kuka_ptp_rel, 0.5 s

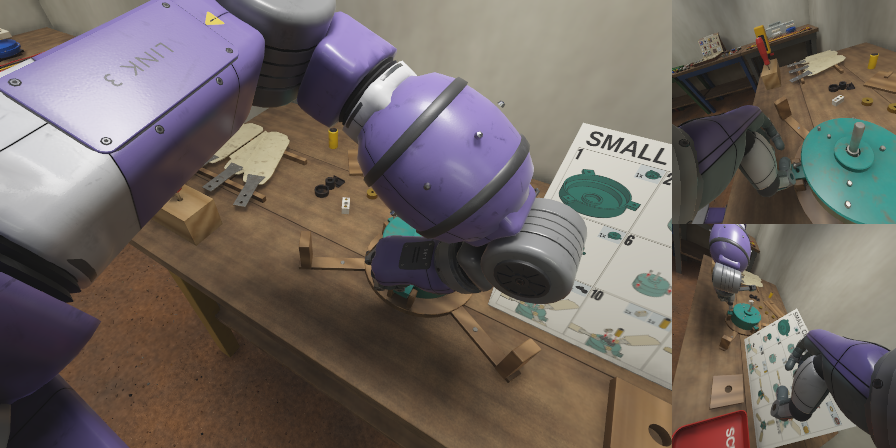R joints 101 75 -42 99 108 -89 -26, 463 -332 322, 0 0 -100, 61 79 0, 16, tips 17 25 106, 17 69 108, 6 44 74, -10 40 66. L joints 127 15 -120 109 87 -100 -158, 441 107 88, 28 5 -96, 24 -97 2, 6, tips 18 -32 107, 18 -62 108, 6 -43 74, -10 -40 66. Torso joints 411. Base. Head 32 47. Camera 161 43 491, 58 36 -73, 53 -85 0

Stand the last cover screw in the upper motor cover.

R: GRIP(16.1)
L: PTP_REL {A1 -1.62, A2 -1.20, A3 -1.80, A4 -1.43, A5 -3.37, A6 0.80, A7 -1.88}
L: GRIP(6.0)
